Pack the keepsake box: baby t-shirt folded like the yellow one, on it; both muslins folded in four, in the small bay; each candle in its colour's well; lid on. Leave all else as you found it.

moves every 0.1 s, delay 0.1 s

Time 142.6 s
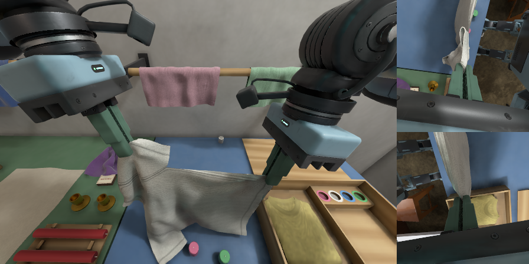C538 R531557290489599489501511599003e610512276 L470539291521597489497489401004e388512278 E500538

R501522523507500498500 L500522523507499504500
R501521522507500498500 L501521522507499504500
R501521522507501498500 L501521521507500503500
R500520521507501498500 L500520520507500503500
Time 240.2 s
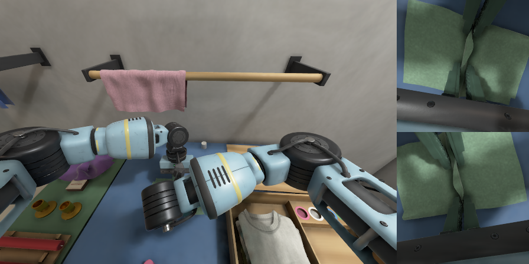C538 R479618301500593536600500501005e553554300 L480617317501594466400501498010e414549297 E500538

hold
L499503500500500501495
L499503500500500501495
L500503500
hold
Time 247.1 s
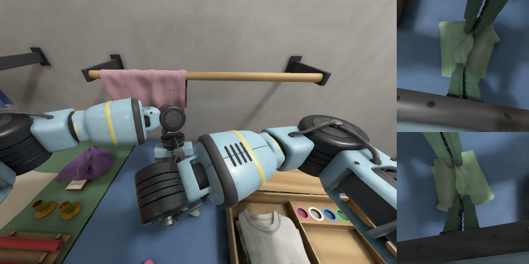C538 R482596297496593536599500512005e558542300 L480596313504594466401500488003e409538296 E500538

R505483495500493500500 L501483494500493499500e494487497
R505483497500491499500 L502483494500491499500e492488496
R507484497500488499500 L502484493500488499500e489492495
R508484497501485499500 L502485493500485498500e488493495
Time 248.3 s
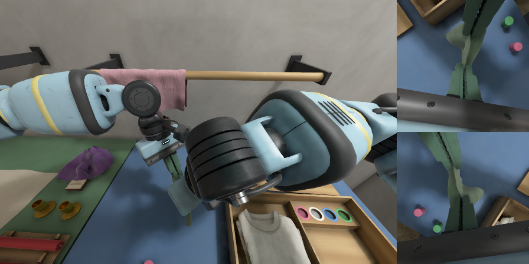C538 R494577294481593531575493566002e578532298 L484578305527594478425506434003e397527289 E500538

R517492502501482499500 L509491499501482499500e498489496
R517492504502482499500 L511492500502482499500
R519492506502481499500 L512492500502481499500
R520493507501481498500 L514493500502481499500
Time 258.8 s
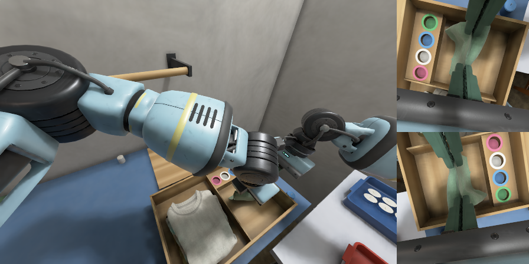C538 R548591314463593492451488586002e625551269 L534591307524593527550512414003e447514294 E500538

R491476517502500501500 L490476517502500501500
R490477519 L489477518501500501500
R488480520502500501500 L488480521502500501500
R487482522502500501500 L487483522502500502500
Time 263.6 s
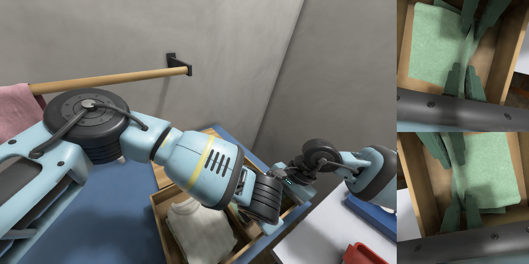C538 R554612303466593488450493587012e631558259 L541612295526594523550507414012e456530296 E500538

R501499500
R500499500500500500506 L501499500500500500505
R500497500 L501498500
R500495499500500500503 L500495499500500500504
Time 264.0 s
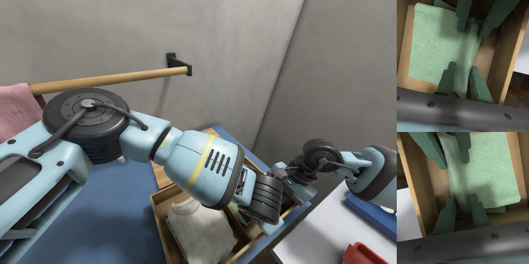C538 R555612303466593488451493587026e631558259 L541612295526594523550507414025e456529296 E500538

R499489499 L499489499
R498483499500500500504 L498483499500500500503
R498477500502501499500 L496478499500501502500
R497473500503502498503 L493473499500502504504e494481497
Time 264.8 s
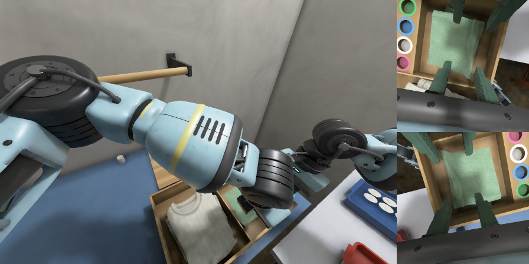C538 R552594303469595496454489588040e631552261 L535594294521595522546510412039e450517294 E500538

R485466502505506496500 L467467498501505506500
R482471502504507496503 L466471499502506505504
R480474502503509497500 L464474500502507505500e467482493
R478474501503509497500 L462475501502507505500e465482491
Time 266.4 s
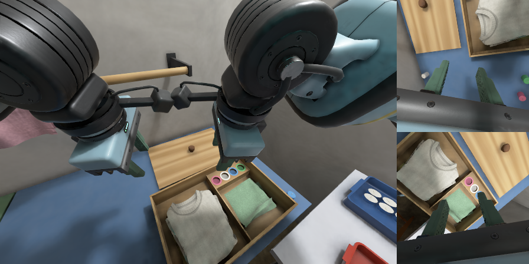C538 R505554302494596526495474596050e581517293 L463554299504596529506528404050e382509272 E500538

R469493498503506498500e466475498 L461494507501504503500e472511477
R471495497502505498500e466484499 L462495506501504503500
R472496498502504498503 L465496506501504503500
R475498498502504499500 L469497506501503502503
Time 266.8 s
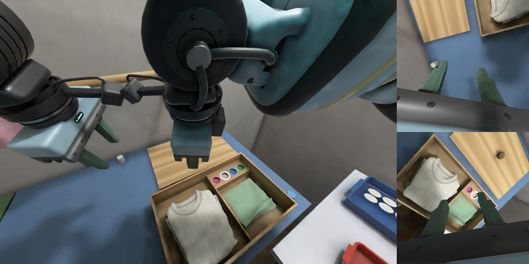C538 R492551301500596529502471596050e566509293 L446551302503595530498530405050e371515262 E500538

R485499499 L481499504
R496499500500501500500 L494500501501500501500
hold
R501500500
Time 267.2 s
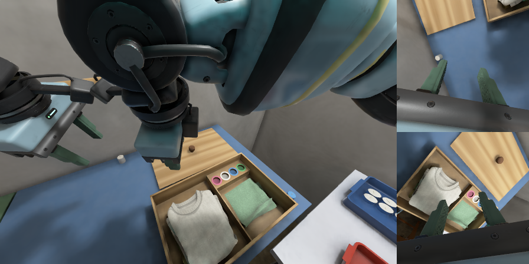C538 R486551301502595531505469595053e562508292 L439551303502595531496531405053e368517259 E500538

hold
hold
hold
hold
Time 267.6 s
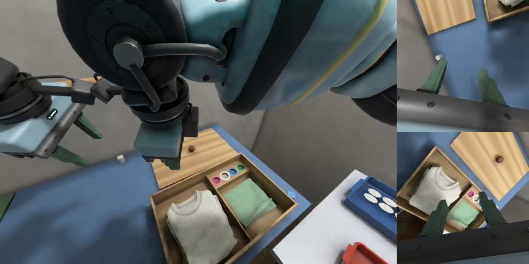C538 R486551301501595531505469595053e562508292 L439551303501595531496531405053e368517259 E500538

B500500501
B500500507
B500500520
B500500534
B500500547
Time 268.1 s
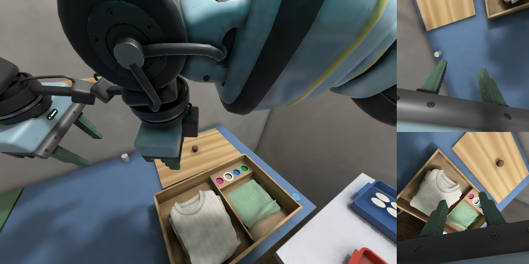C538 R486551301501595531505469595053e563508291 L439551303501595531496531405053e369517261 E500538

B500500558
B500500566
B500500572
B500500575
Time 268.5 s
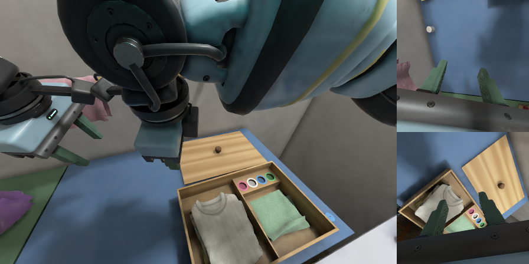C538 R486551301501595531505469595053e562508292 L439551303501595531496531405053e368517259 E500538

B500500574
B500500571
B500500565
B500500557
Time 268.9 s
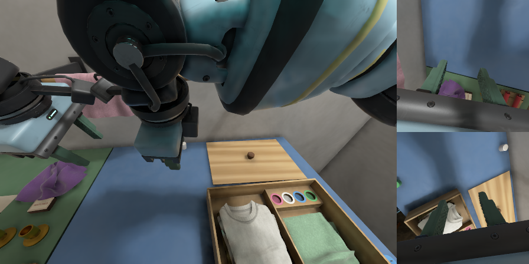C538 R486551301501595531505469595053e562508292 L439551303502595531496531405053e368517259 E500538

B500500546
B500500533
B500500519
hold
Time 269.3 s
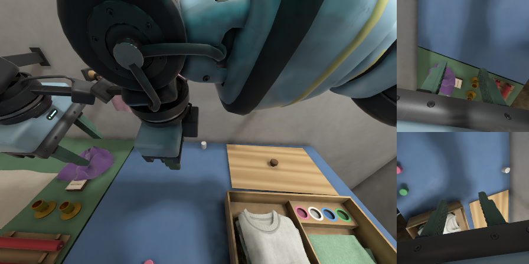C538 R486551301502595531505469595053e562508292 L439551303502595531496531405053e368517260 E500538

hold
hold
hold
hold
R498491506501500500500 L498491506501500500500
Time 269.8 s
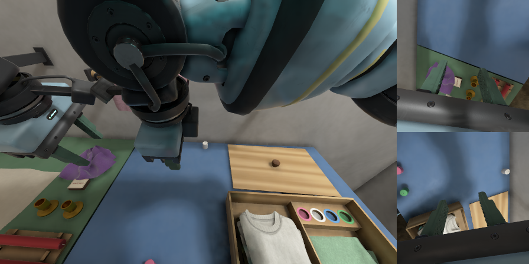C538 R486551301501595531505469595053e562508292 L439551303501595531496531405053e368517259 E500538

R496482512503500500500 L496482512503500500500
R494475516504500500500 L494476517504500500500
R494473519505500499500 L493473520504500500500
R494470522505500499500 L494470523505501500500
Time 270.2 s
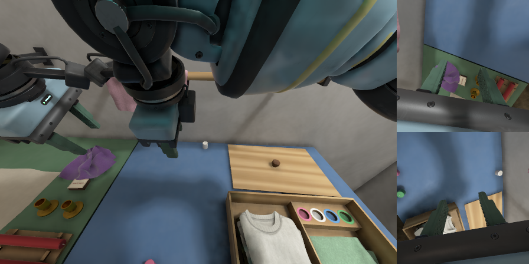C538 R485544305501594534505466594053e560505291 L438544308501594534495534406053e369515260 E500538

R495468525506501500500 L495468525506501499500
R497468527506501500500 L497467527506500499500e509488504
R499467530506500500500 L498466530506500500500e513485507
R501464532505500500500 L500464532505500500500e517485511
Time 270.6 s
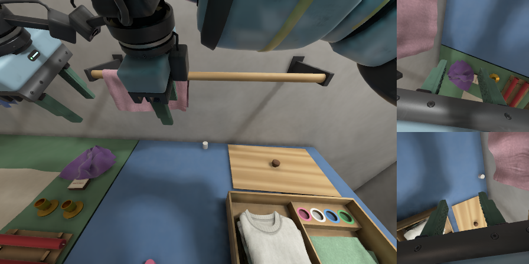C538 R483531316502591541505459591053e556500288 L436531319503591541495541409053e372511261 E500538

R502462533504500500500 L502463534504500500500e521483513
R503465534504500500500 L502465534504500500500
R502471532504500500500 L502470532504500500500
R502481529 L501481528
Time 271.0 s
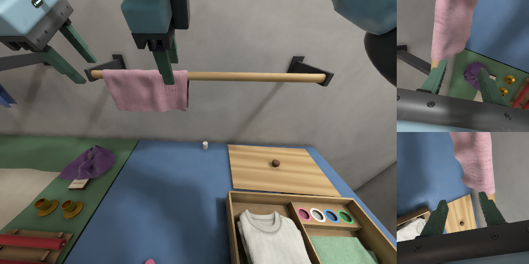C538 R483515330503589546505453588053e550495284 L436515333503588547495547412053e380505267 E500538

R501493525 L501492525
R501508520498500500500 L501507521497500500500
R501518515495500500500 L501518516495500501500
R500514509 L501515509
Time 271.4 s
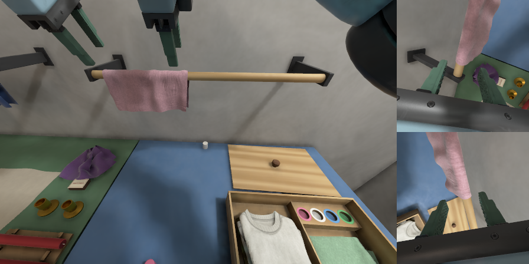C538 R484511341503588547505453588053e545496284 L437511344503588547495547412053e387503272 E500538

R500505503 L500505503499500500500
R500500499500500500500
hold
hold
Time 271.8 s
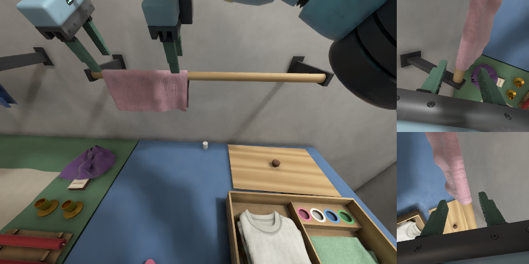C538 R484515343503590544505456590053e543498285 L437515346503590544495544410053e388504274 E500538

hold
hold
R501502502499500500497 L501503501499500500497
R503505504 L502506504
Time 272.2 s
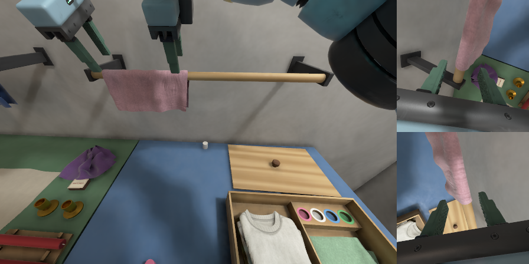C538 R484515343503590544505456590053e543498285 L437515346503590544495544410053e388504274 E500538

R503508505498500500497 L502508506498500500500
R503509505497500500497 L502509507497500500497e505499503
R502510505497500501500 L502511506497500500500
R501511505497500501497 L501511506497500500497
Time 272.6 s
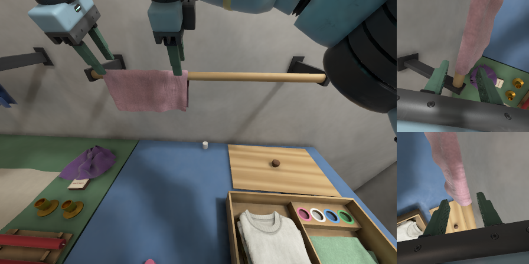C538 R485519345503591540505460591047e544500286 L438519348503591540495540409047e390504275 E500538

R501511506497500500500 L501511506497500500500
R500511505498500500496 L501511505498500501497
R500509504498500500500 L500510504498500501500
R501507503 L500508503498500500500
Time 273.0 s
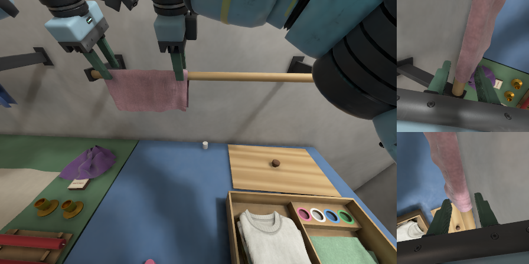C538 R485523347502593537505463593040e543503288 L438523351502593537494537407041e391506278 E500538

R500504501
L500501500
R500500500
R500500500500500500497 L500500500500500500497
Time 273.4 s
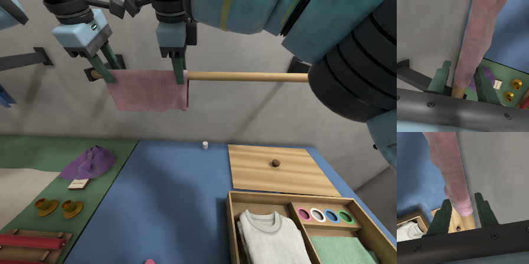C538 R486525348502593536505464593040e543503288 L438525351502593536494536407041e392507278 E500538

L500500500
R500500500500500500497 L500500500500500500497
hold
R500500500500500500497 L500499500500500500497
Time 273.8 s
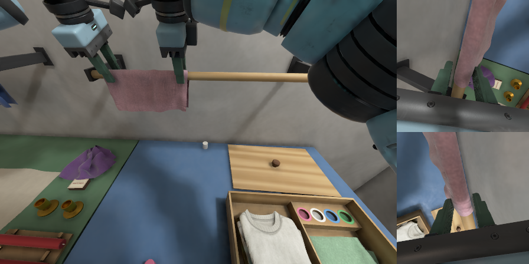C538 R486525348502593536505464593034e543503288 L438525351502593535494536407035e392507278 E500538

hold
R500500500500500500497 L500500500500500500497
hold
R500500500500500500497 L500500500500500500497
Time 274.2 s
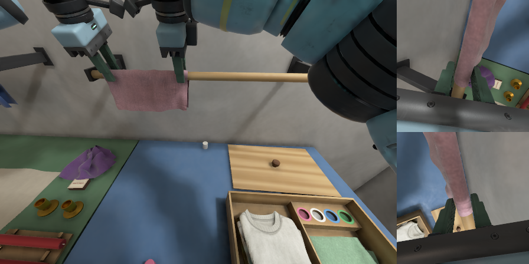C538 R486525348502593536505464593028e543503288 L438525351502593536494536407029e392507278 E500538

hold
R500500500500500500497 L500500500500500500497
hold
R500500500500500500497 L500500501501500500497
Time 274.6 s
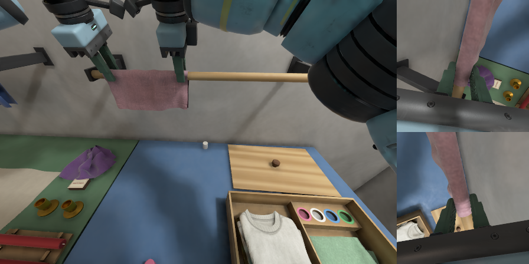C538 R486525348502593536505464593024e543503288 L438525351502594535494535407024e392507278 E500538

hold
hold
hold
hold
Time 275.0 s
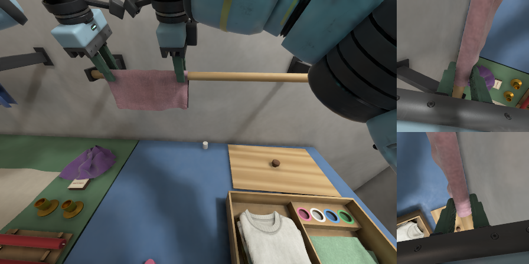C538 R486525348502593536505464593024e543503288 L438525351502593536494536407024e391507278 E500538

hold
hold
R500499498 L500498499
R500497497 L500497498
R500496496 L500496497
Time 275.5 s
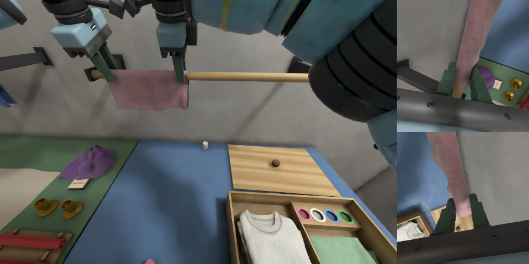C538 R486525348502593536505464593024e543503288 L438525350502593536494536407024e391507277 E500538

R500495496 L500494496
R500494496 L500494496
R500494496 L500495497
R499495496 L500495497
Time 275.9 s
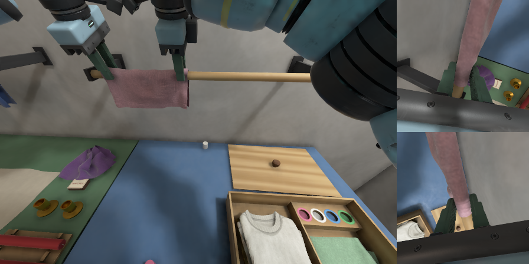C538 R486524347502593536505464593024e543503287 L438524350502593536494536407024e391506277 E500538

R499496496499500500497 L500495497
R499497497499500500497 L500497497500500500497
R499499498500500500497 L500499499499499500497
R500499499500500500497 L500499499
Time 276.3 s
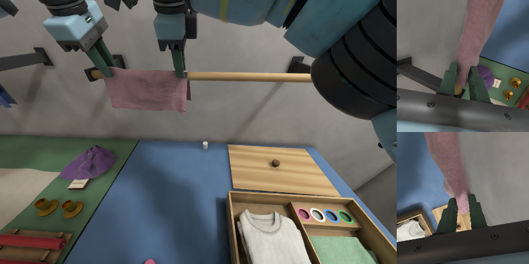C538 R485522347502593536505464593019e542502287 L438522349502593536494537407019e391506277 E500538

R500499499 L500499499500500500497
R500498499499500500497 L500498499
R500498498 L500499499500500500497
R500498499500500500497 L500498499
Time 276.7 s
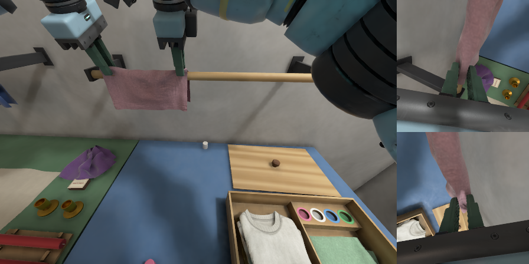C538 R485521346502593536505464593014e542501287 L438521349502593536495536407013e391505277 E500538

R500498499 L500498499500500500497
R500497499501500500497 L500497499
R499497498502500500500 L500497499501500500497
R500497499501500500497 L500496499
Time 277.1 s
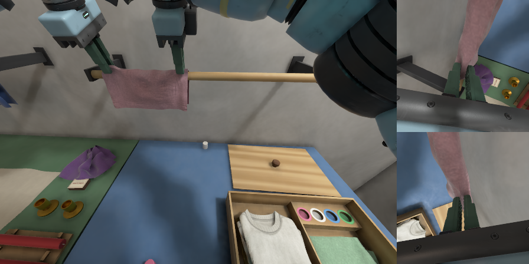C538 R485520345502593537505463593006e543501286 L438520349502593537495537407010e392505277 E500538

R500497499 L500497498501500500500
R500498499500500500500 L500498499
hold
hold
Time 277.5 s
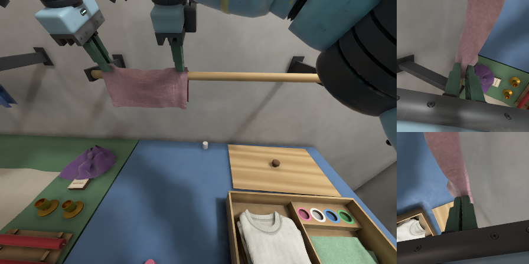C538 R485519345502593537505463593002e543500286 L438519348502593537495537407010e391505276 E500538

L500500500
hold
hold
hold
